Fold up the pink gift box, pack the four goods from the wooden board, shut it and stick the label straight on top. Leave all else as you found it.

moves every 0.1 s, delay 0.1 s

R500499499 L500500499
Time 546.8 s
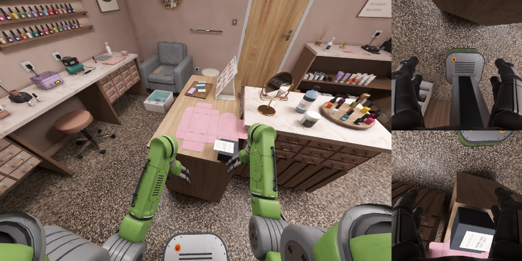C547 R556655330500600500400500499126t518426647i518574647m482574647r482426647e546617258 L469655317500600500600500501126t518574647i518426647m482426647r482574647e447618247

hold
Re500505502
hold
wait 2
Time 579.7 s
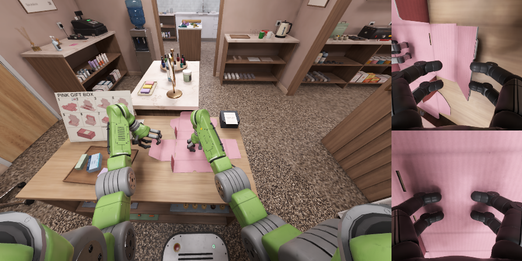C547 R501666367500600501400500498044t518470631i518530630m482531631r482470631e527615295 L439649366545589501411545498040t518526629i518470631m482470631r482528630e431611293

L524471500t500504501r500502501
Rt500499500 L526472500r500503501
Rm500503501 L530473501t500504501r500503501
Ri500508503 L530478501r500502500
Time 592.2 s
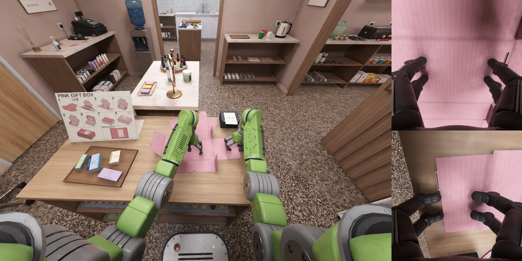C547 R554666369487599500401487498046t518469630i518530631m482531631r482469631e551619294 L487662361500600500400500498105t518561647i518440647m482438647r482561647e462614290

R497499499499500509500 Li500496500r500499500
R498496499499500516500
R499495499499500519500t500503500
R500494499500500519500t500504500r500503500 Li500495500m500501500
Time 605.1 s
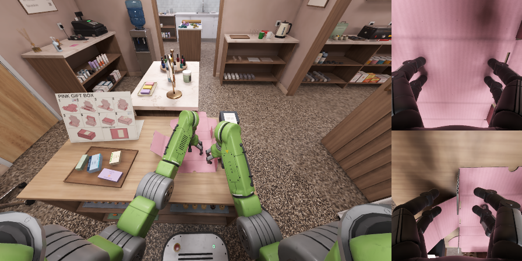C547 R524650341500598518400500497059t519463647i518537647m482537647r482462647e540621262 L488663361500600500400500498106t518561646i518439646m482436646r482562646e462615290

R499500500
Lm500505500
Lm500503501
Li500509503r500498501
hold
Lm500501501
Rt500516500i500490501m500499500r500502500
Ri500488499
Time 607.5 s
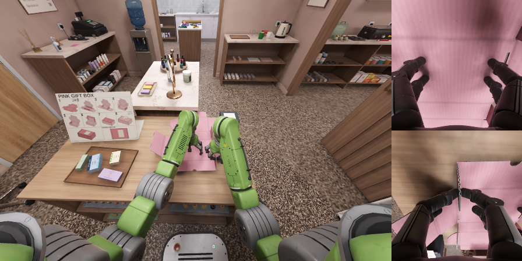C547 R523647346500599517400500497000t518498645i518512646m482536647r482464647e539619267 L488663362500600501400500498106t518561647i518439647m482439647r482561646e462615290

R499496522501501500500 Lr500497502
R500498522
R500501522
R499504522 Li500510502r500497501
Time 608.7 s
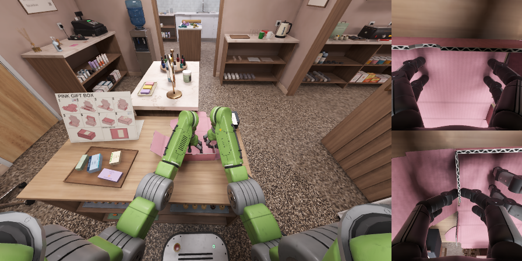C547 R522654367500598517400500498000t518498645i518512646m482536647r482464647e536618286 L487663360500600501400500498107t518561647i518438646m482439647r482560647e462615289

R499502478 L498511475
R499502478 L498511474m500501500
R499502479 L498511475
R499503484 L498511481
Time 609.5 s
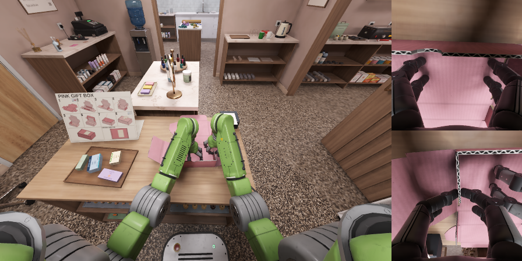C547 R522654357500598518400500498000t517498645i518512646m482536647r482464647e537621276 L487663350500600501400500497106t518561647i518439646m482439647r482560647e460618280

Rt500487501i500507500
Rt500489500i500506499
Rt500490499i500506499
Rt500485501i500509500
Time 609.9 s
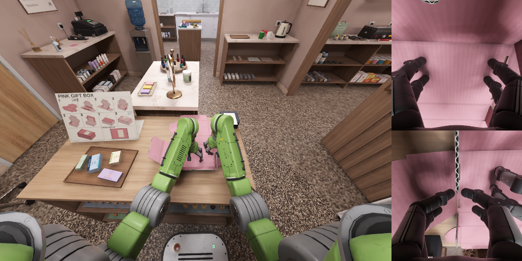C547 R522654357500598518400500498012t517488645i518517645m482536647r482464647e537622276 L487663350500600501400500497105t518561647i518440646m482439647r482561647e460618279

Rt501482502i500511502 Lr500498500
Rt501481502i500512502
Rt501487501i500512501
Ri500509500 Li500509503
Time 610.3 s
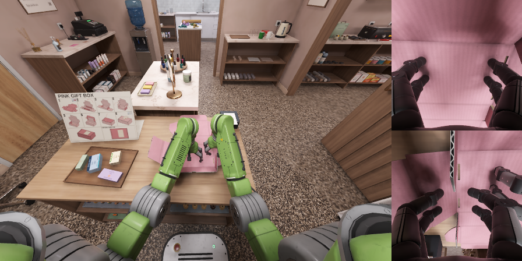C547 R522654356500598518400500498044t518469646i518528646m482536647r482464647e537622276 L487663350500600501400500497105t518561647i518440646m482439647r482561646e460618279

Ri500506500
Lm500499500
Lr500499501
Lm500500501
Lm500501500
R500499503 Lm500501500
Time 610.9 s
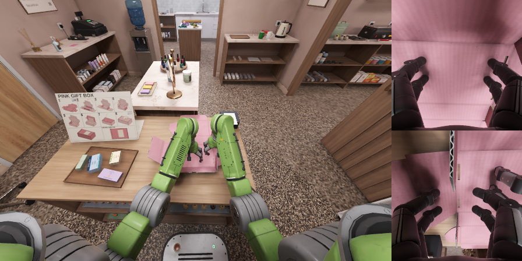C547 R522654356500598518400500498055t519464647i518535646m482536647r482464647e537622276 L487663350500600501400500497105t518561647i518440647m482439647r482560647e460618280

R500497509
R500495518
R501494527 Li500508502
R501495533
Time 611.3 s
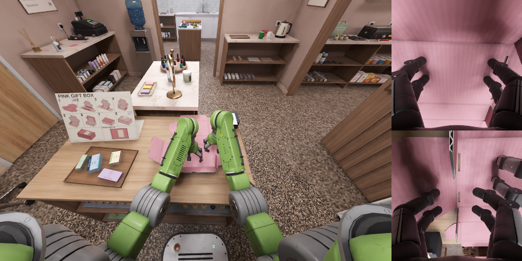C547 R522653362500598517400500498055t519464647i518535646m482536647r482464647e537620280 L487663350500600501400500497105t518561647i518440647m482440647r482560647e460618280

R500497537
R499498535
R500499531
R500499525
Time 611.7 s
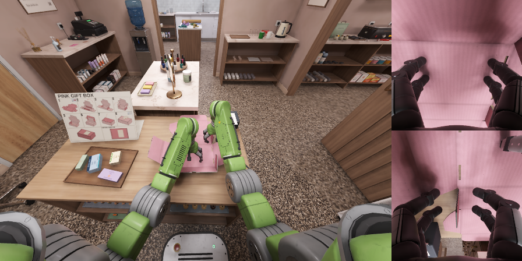C547 R522652377500599517400500498055t519464647i518535646m482536647r482464647e535615293 L487663349500600501400500497105t518561647i518440647m482440647r482561647e460618279

R500499517
R500500509
hold
Li500507502
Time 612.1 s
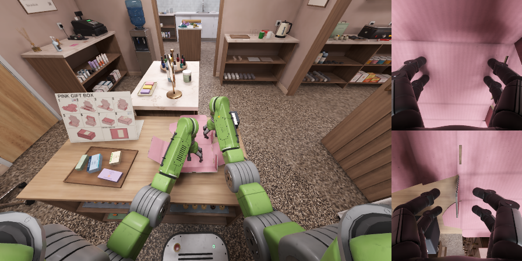C547 R522652384500599517400500498055t519464647i518535646m482536647r482464647e535612300 L487663349500600501400500497105t518561647i518440647m482440647r482561647e460618279

R499500500 Lr500499500
hold
Lr500500501
Rm500490501r500509501 Lr500500501
Rm500488499r500511499 Li500507501
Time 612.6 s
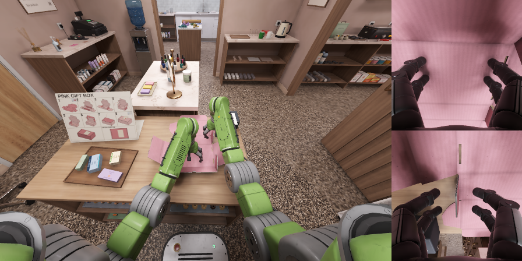C547 R522652384500598518400500498055t519464647i518535646m482536647r482464647e535612300 L487663349500600501400500497105t518561647i518440647m482440647r482560647e460618279

Rm500488499r500512499
Rm500488498r500512498
Rm500489499r500510499
Rm500490499r500510499 Li500506502r500500499
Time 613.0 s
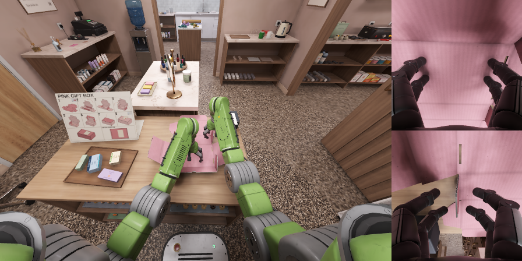C547 R522652384500598518400500498055t519464647i518535646m482525646r482475646e535612300 L487663349500600501400500497105t518561647i518440646m482440647r482561647e460618279

Rm500490498r500510499
Rm500490498r500510498
Rm500490498r500510498
Rm500490497r500510497
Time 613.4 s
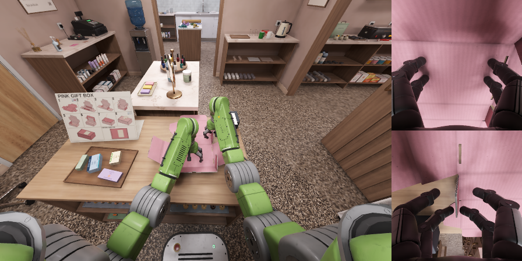C547 R522652384500598518400500498055t519464647i518535646m482511644r482488645e535612300 L487663349500600501400500497106t518561647i518439646m482439646r482561646e460618279

Rm500491497r500510497
Rm500489496r500511496 Lr500500501
Rm500488495r500512495
R500497496m500487493r500513493
R499493488
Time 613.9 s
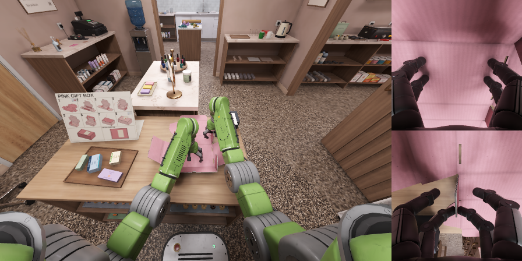C547 R522652384500598518400500498055t519464647i518535646m482507644r482492644e535612300 L487663349500600501400500497106t518561647i518439646m482439646r482561646e460618279

R498491482
R499492480
R500494479 Li500506503r500501501
R500496478
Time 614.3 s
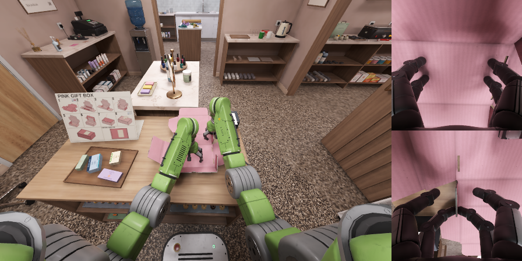C547 R522648378500598519400500498055t519464647i518535646m482507644r482493644e535613295 L487663349500600501400500498105t518561647i518439646m482439646r482561647e460618279

R500499478e502501482 Le501505499
R500502478 Lr500501500
R501505478 Li500505502
R501508479
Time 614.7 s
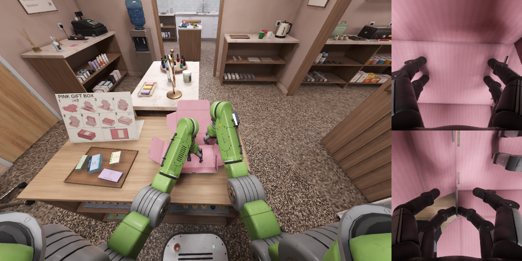C547 R522648370500598519400500498055t519464647i518535646m482507644r482493644e536615287 L487663349500600500400500498105t518561647i518440647m482439647r482561647e460619279

R500511480
R500514481 Li500505501
R500516482 Lr500501499
R500518485
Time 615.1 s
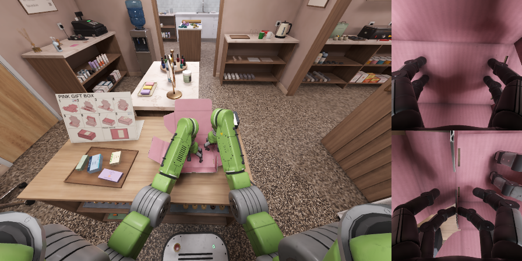C547 R522652361500598519400500498055t519464647i518535646m482506643r482493644e537620279 L487663349500600501400500498105t518561647i518440647m482439647r482560647e460619280

R501516489
R501510494
Li500505502
hold
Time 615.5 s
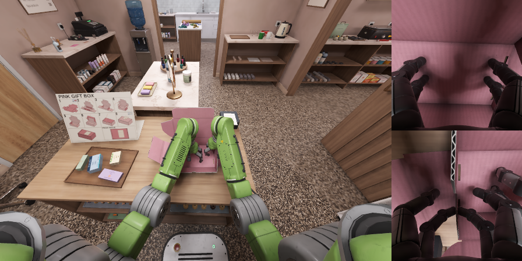C547 R522656356500598519400500498055t519464647i518535646m482506643r482493643e538623275 L487664350500600501400500498106t518561647i518439646m482439647r482561646e460619280

hold
hold
L498508496500500503500t500494500i500507500m500506500r500493500
L498503496t500489500i500512500m500511500r500487500
L498494497501501503500t500488500m500512500r500486500
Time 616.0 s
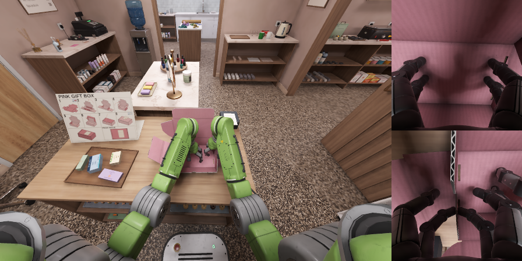C547 R522656356500598519400500498055t519464647i518535646m482506643r482493643e538623275 L487663349500600501400500498105t518560646i518439646m482440647r482560646e460619279

L498483499503501502500i500514500m500513500r500486500
L499473500504500501500t500496500i500513500m500513500r500488500
L498469499504500501500t500497500i500512500m500511500r500494500
L494469497504500500500t500495500i500506500m500505500r500495500
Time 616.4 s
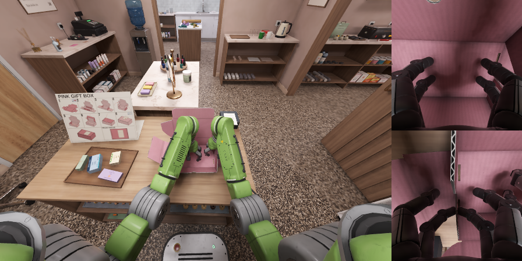C547 R522656356500598519400500498055t519464647i518535646m482506643r482493643e538623274 L486657349499600504400499498078t518548647i518454646m482454646r482543646e460617278

L490469496504501500500t500492500i500504500m500504500
L482470494504501500500t500501500i500501500m500501500r500499500
L475472492504500500500t500492500i500517498m500518498r500483498
L469478491503500500500t500498500i500501500m500501500r500499500
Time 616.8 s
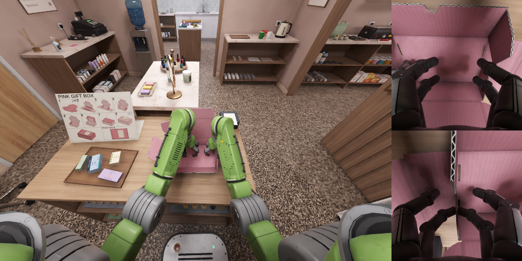C547 R522656356500598518400500498055t519464647i518535646m482506643r482493643e538623274 L482644347499599511400499499065t518542647i518461646m482461646r482539646e457612274

L466485491503500500500t500495500r500502501
L469495494503500500500m500493501
L475505496
L485513498r500501500
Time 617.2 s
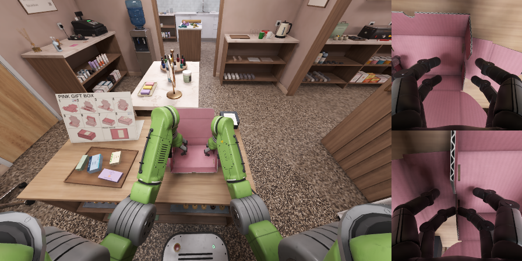C547 R522656356500598518400500498055t519464647i518535646m482506643r482493643e538623274 L469637344500599517400500499059t518538647i518464646m482463646r482537647e452610268

L494517499500500500500
L498518499
L500516499
L500512499
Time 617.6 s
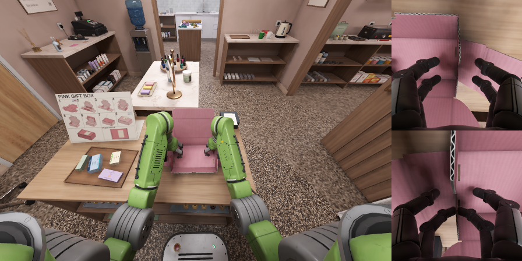C547 R522656356500598518400500498055t519464647i518535646m482506643r482493643e538623274 L464643344500599517400500499060t518538647i518463646m482463647r482538647e450615266

L500508500
L500504500
L500501499
hold
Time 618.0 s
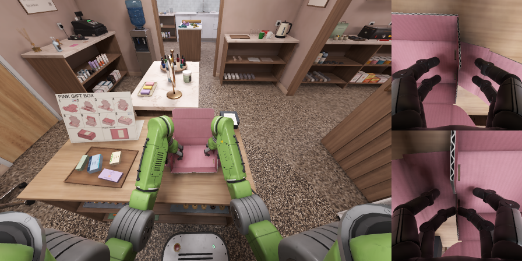C547 R522656356500598519400500498055t519464647i518535646m482506643r482493643e538623274 L464647344500599517400500499060t518538647i518463646m482463647r482538647e450618265

hold
Lt500490500i500510500m500501500r500498500
Lt500488502i500506502
Lt500484500i500511500
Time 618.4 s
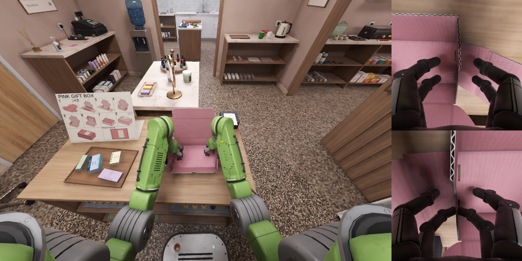C547 R522656356500598519400500498055t519464647i518535646m482506643r482493643e538623274 L464647344500599517400500499051t518533647i518467646m482463647r482537647e450618265

Lt500483499i500511499
Lt500482497i500512498
Lt500483497i500511499
Lt500486497i500510499
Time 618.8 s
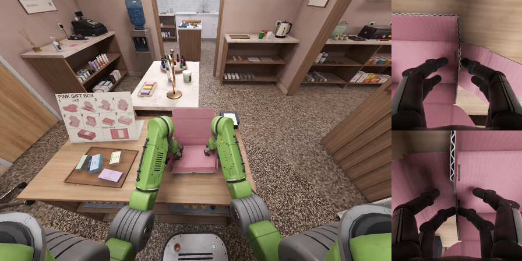C547 R522656356500598519400500498055t519464647i518535646m482506643r482493643e538623274 L464647344500599517400500499017t518512646i518479646m482463647r482536647e450618265

Li500510498
Li500510498
Lt500497498i500511497
Lt500496497i500511497
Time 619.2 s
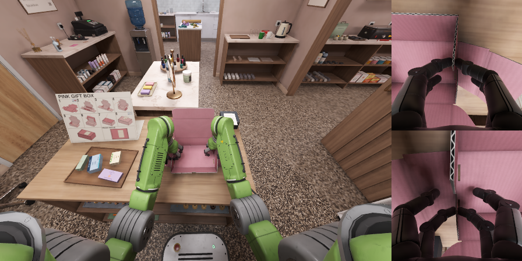C547 R522656356500598519400500498055t519464647i518535646m482506643r482493643e538623274 L464647344500599517400500499000t518503644i518487645m482463647r482536647e450618265

hold
Lt501494497
L500500500t501493497
L501502501t501492497
L502504503
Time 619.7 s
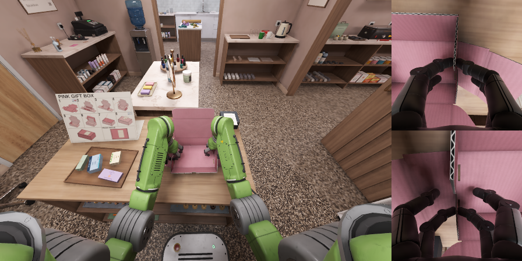C547 R522656356500598519400500498055t519464647i518535646m482506643r482493643e538623274 L464647344500599517400500499000t519503644i518489645m482463647r482536647e450618265

L502505507
L500507512
L499509515
L500511516
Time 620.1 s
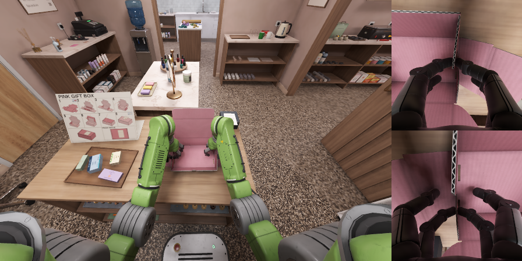C547 R522656356500598519400500498055t519464647i518535646m482506643r482493643e538623275 L465649348500599517400500499000t519502644i518488646m482463647r482536647e451618268

L500512515
L500512514
L499513513
L500513511
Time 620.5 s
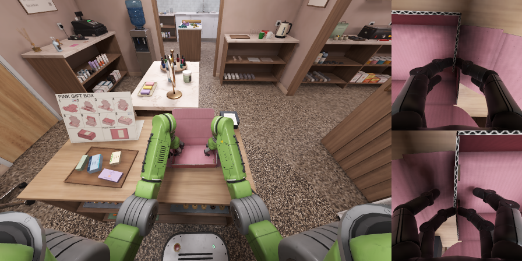C547 R522656356500598519400500498055t519464647i518535646m482506643r482493643e538623274 L465653354500599516400500499000t519502644i518488646m482463647r482536647e452620274

L500508506
hold
L500501500
hold
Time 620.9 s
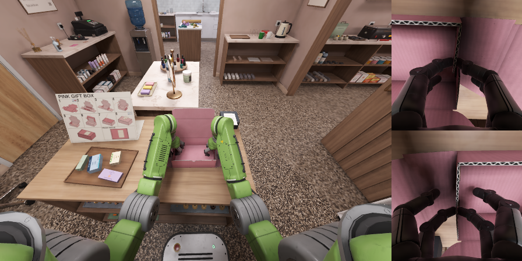C547 R522656356500598519400500498055t519464647i518535646m482506643r482493643e538623274 L465656357500599516400500499000t519502644i518488646m482463647r482536647e452621276

Rt500510500i500491500m500492498r500509497
Rt500513502i500493502m500491498r500510497
Rt500516500i500489500
Rt500517498i500489499m500489496r500511496
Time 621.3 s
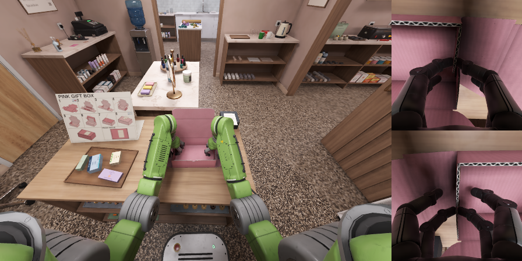C547 R522656356500598519400500498042t519472647i518530647m482507644r482493644e538623274 L465656357500599517400500499000t519502644i518488646m482463647r482536647e452621276

Rt500518496i500487497m500487494r500512494
Rt500517496i500489498m500487493r500513493
Ri500490498
Rt500507498i500490498
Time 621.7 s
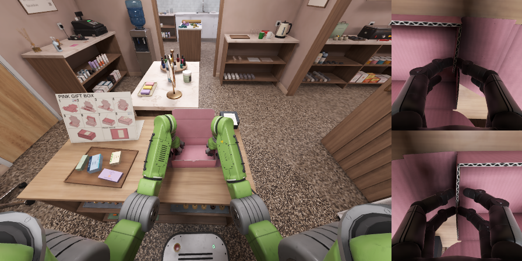C547 R522656356500598518400500498008t519493644i518517645m482506644r482493644e538623274 L465656357500599517400500499000t519502644i518488646m482463647r482536647e452621276

hold
Ri500490498m500493498r500508498
Rt500505498i500490497m500489495r500511496
Rt500506497m500488495
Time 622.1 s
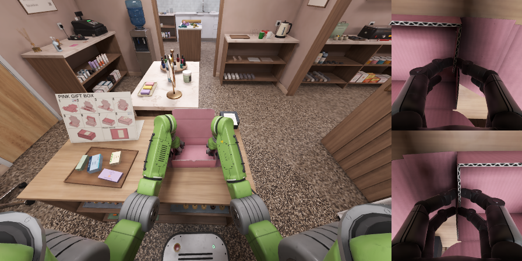C547 R522656356500598518400500498000t519497644i518512645m482507644r482493644e538623274 L465656357500599517400500499000t519502644i518488646m482463647r482536647e452621276

Rt500508496m500487493r500512494
Rt500509496r500513494 Lt499499499i500508497
Rt499510495r500513493 Li500503499
Lt500501500i500499500m500499500r500501500
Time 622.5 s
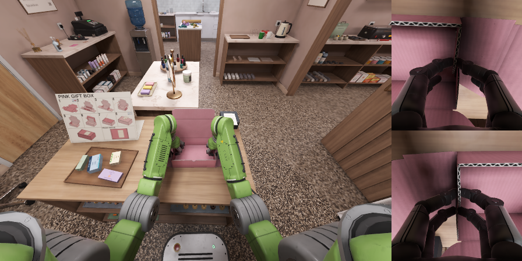C547 R522656356500598518400500498000t518498644i518512645m482507644r482493644e538623274 L465656357500599517400500499000t519503644i518488646m482463647r482536647e452621276

Li500498500m500498500r500502500
Lt501501500i500498500m500497500r500503500
Lt500502500i500497500m500497500r500503500
Lt500508501i500493500m500494500r500506500
Lt500521502i500484501m500489500r500511500
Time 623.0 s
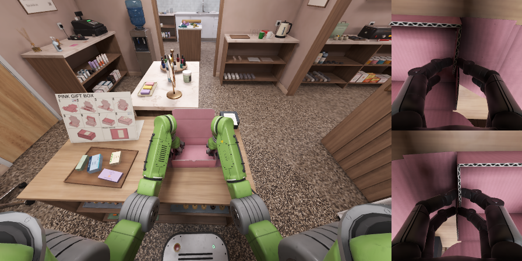C547 R522656356500598518400500498000t518498644i518512646m482507644r482493644e538623274 L465657357500599517400500499004t519505644i518485646m482461647r482538647e452622275

Lt500524502i500484501
Lt499518501m500495500r500505500
Lt499509500m500501500
Lm500503500
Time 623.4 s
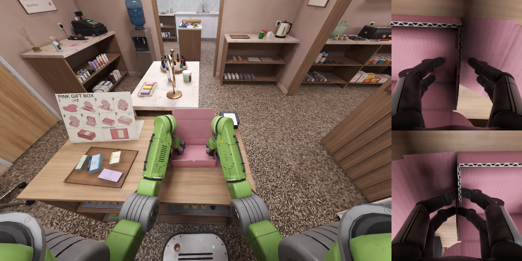C547 R522656356500598518400500498000t518498644i518512646m482507644r482493644e538623274 L465657357500599517400500499043t519529647i518470647m482451647r482548647e452622275

Lm500504500
Lt500501500m500505500
Lm500505500
Lm500505500
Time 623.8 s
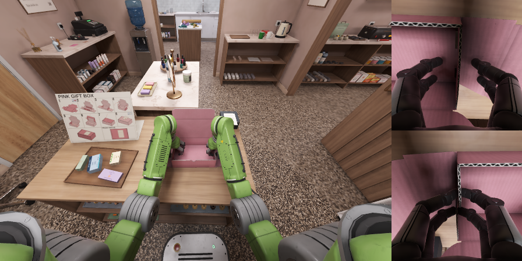C547 R522656356500598518400500498000t518498644i518512646m482507644r482493644e538623274 L465656357500599517400500499048t518532646i518468647m482456647r482548647e452622275

Lm500505500
Lm500505500
Lm500505500
Lm500505500
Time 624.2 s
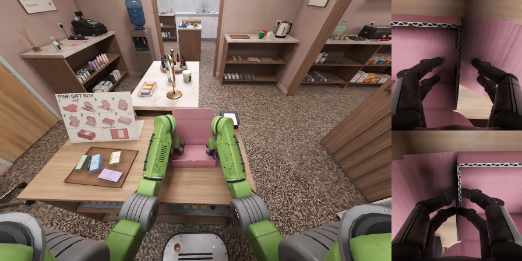C547 R522656356500598518400500498000t518498644i518512646m482507644r482493644e538623274 L465656357500599517400500499049t518532646i518468647m482462647r482548647e452622275

Lm500505500
hold
hold
hold
hold
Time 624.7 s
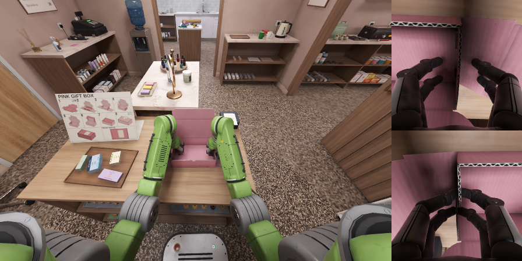C547 R522656356500598518400500498000t518498644i518512646m482507644r482493644e538623274 L465657357500599517400500499049t518532646i518468647m482467647r482548647e452622275

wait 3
L500498499501500500500
L500493499503500500500
L500486499505500500500r500499500
L499477497509501501500r500498500
L497469496513504501500r500496500
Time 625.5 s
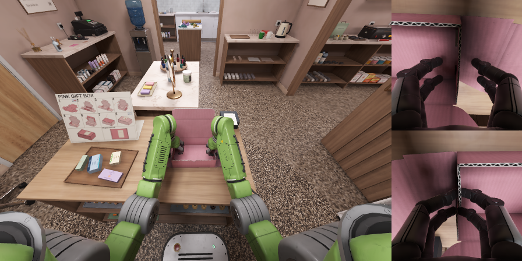C547 R522656356500598518400500498000t518498644i518512646m482507643r482493644e538623274 L465654357500598521400500499049t518532646i518468647m482467647r482548647e452622274

L492469494509516503500r500495500
L488472493504529507500r500495500
L484477492502538510500r500495500
L483481490502542511500r500495500e492492495
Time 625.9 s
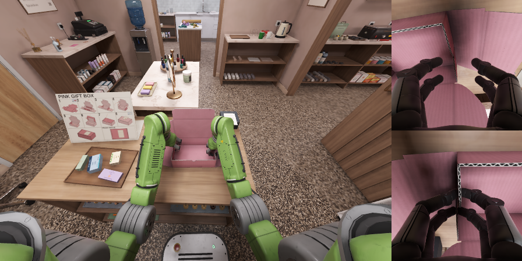C547 R522656356500598518400500498000t518498644i518512646m482507643r482493644e538623274 L461641355502594534403494523049t518532646i518468647m482467647r482543647e450620269

L481482490503543512500r500495500e492496496
L480484491504543512500r500495500e492499499
L479488494504543512500r500495500e492498500
L479492498505543512500r500495500e492498502
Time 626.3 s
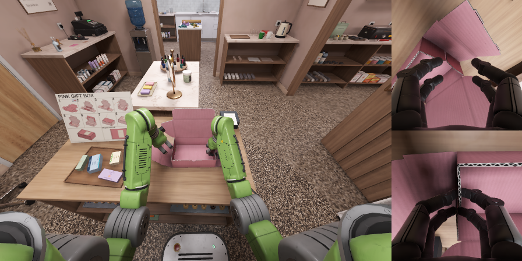C547 R522656356500598518400500498000t518498644i518512646m482507643r482493644e538623274 L453633352508593535437478575049t518532646i518468647m482467647r482537647e446618266

L477497502506544512500e491498503
L475502505507543512500e490500505
L475504507508543513500e490500506
L475505508508542513500e490498506
